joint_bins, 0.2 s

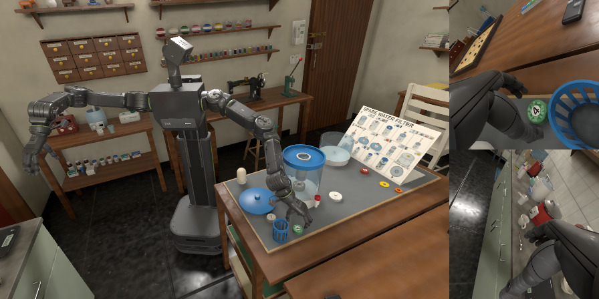R joints 124 58 -117 84 -89 60 -153, 611 -354 1133, 1 0 -100, 100 0 1, 81, tips 13 -10 103, 18 89 104, 3 90 105, -11 90 102, -24 88 86. L joints 60 59 -77 56 46 -59 81, 552 594 821, 0 0 -100, -37 -93 0, 59, tips 12 -3 105, 20 -75 106, 6 -75 105, -9 -34 55, -18 -33 50. Torso joints 723. Base. Camera 1208 427 1570, -85 -14 -52, -13 99 -7

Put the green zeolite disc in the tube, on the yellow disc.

128 128 128 128 128 128 128 255 128 128 128 128 128 128 128 128 128 128 128 128 128 128 128 125 123 129 114 129 138 124 170 128 124 128 128 129 128 128 131 128 128 128 128 128 128 128 128 128 128 128
